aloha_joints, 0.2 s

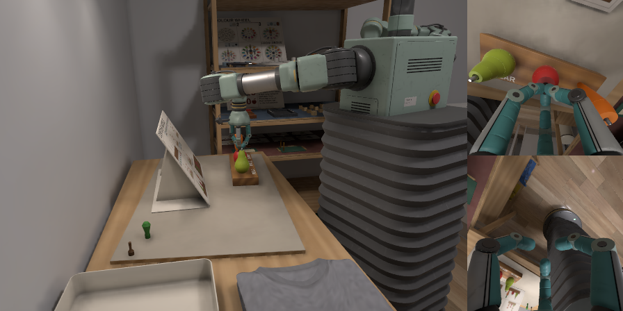R joints 113 59 -91 131 -109 119 43, 349 -260 1139, 0 0 -100, -98 17 0, 35, tips 0 -26 132, 22 13 132, -22 13 133. L joints 78 46 -87 96 -131 103 42, 515 269 929, 0 0 -100, 91 42 0, 0, tips 0 6 146, 6 -4 147, -9 -5 147. Torso joints 427. Base. Camera -647 893 1306, 85 -43 -30, -46 -89 -3
[1.356, 0.807, -1.510, 1.667, -2.293, 1.800, 0.734, 0.00, 0.000, 0.006, 0.146, 0.006, -0.004, 0.147, -0.009, -0.005, 0.147, 1.973, 1.030, -1.580, 2.289, -1.906, 2.080, 0.747, 0.25, 0.000, -0.026, 0.132, 0.022, 0.013, 0.132, -0.022, 0.013, 0.133, 0.427, 0.000, 0.000, 0.000]

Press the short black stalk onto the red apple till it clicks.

[1.366, 0.809, -1.509, 1.673, -2.291, 1.809, 0.734, 0.13, 0.000, -0.011, 0.135, -0.018, 0.010, 0.128, 0.016, 0.009, 0.128, 1.973, 1.031, -1.580, 2.290, -1.906, 2.080, 0.747, 0.24, 0.000, -0.025, 0.132, 0.023, 0.012, 0.132, -0.022, 0.013, 0.133, 0.427, 0.000, 0.000, 0.000]
